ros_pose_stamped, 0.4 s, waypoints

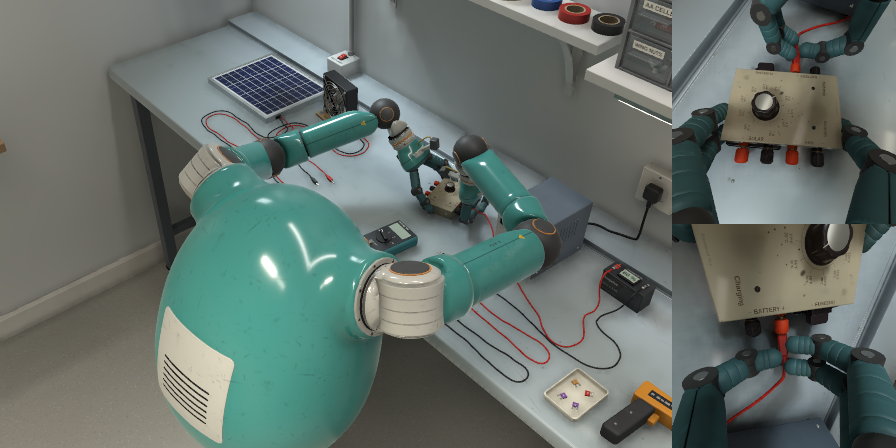R 601 0 14, 34 6 -94, 93 16 34, 2, tips 0 -10 129, 12 9 131, -12 7 131. L 591 100 22, 14 -66 -74, -98 -20 -1, 103, tips 0 60 146, 12 -60 147, -12 -60 147. Base. Camera -608 -735 1147, 54 54 -65, 70 -72 -1
right_pose: {position: {x: 0.6013, y: 0.0004, z: 0.0141}, orientation: {x: 0.633, y: 0.754, z: 0.135, w: 0.111}}
right_gripper: {position: 0.0017}
right_thumb: {thumb_x: 0.0000, thumb_y: -0.0105, thumb_z: 0.1290}
right_index: {index_x: 0.0115, index_y: 0.0095, index_z: 0.1309}
right_middle: {middle_x: -0.0115, middle_y: 0.0071, middle_z: 0.1306}
left_pose: {position: {x: 0.5911, y: 0.1003, z: 0.0219}, orientation: {x: 0.722, y: -0.590, z: 0.283, w: 0.225}}
left_gripper: {position: 0.1029}
left_thumb: {thumb_x: 0.0000, thumb_y: 0.0599, thumb_z: 0.1460}
left_index: {index_x: 0.0115, index_y: -0.0599, index_z: 0.1467}
left_middle: {middle_x: -0.0115, middle_y: -0.0604, middle_z: 0.1465}
base: {forward: 0.0000, left: 0.0000, turn_left: 0.000}

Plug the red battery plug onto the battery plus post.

right_pose: {position: {x: 0.6012, y: 0.0005, z: 0.0140}, orientation: {x: 0.633, y: 0.754, z: 0.134, w: 0.111}}
right_gripper: {position: 0.0144}
right_thumb: {thumb_x: 0.0000, thumb_y: -0.0165, thumb_z: 0.1300}
right_index: {index_x: 0.0115, index_y: 0.0155, index_z: 0.1309}
right_middle: {middle_x: -0.0115, middle_y: 0.0142, middle_z: 0.1300}
left_pose: {position: {x: 0.5909, y: 0.1009, z: 0.0209}, orientation: {x: 0.722, y: -0.590, z: 0.282, w: 0.227}}
left_gripper: {position: 0.0883}
left_thumb: {thumb_x: 0.0000, thumb_y: 0.0130, thumb_z: 0.1408}
left_index: {index_x: 0.0115, index_y: -0.0193, index_z: 0.1441}
left_middle: {middle_x: -0.0115, middle_y: -0.0209, middle_z: 0.1449}
base: {forward: -0.0001, left: 0.0002, turn_left: 0.000}
